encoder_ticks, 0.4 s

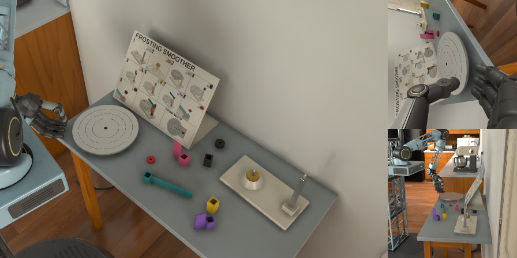R joints -55 65 24 124 -80 79 12, 342 303 883, 68 -53 -50, -40 31 -86, 31, tips 0 3 163, 30 57 178, 0 57 178, -30 57 178. Torso joints 640. Base. Camera 16 -740 2026, 45 48 -76, 77 -64 6
1419,2790,2317,3464,1139,2947,2188,31,0,3,163,30,57,178,0,57,178,-30,57,178,640,0,0,2048

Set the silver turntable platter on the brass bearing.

1428,2801,2300,3457,1119,2937,2187,21,0,13,159,30,57,178,0,57,178,-30,57,178,640,0,0,2048
